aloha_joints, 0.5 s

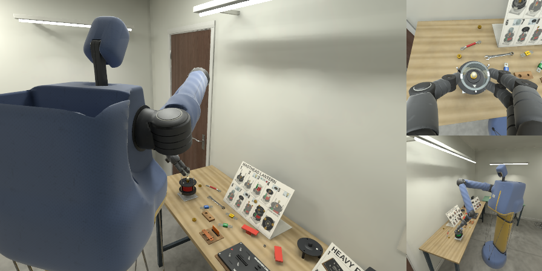R joints 106 -2 -137 107 -74 -10 -21, 720 -77 1056, 34 -47 -81, -81 -59 0, 50, tips 0 -37 176, 15 37 178, -15 34 178. Torso joints 936. Base. Camera -627 -501 1780, 92 21 -32, 23 -97 3
[1.851, -0.037, -2.383, 1.861, -1.292, -0.174, -0.365, 0.33, 0.000, -0.037, 0.176, 0.015, 0.037, 0.178, -0.015, 0.034, 0.178, 0.936, 0.000, 0.000, 0.000]

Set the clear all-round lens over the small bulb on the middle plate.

[1.780, -0.033, -2.425, 1.795, -1.264, -0.222, -0.396, 0.23, 0.000, -0.027, 0.174, 0.015, 0.028, 0.177, -0.015, 0.026, 0.176, 0.936, 0.000, 0.000, 0.000]
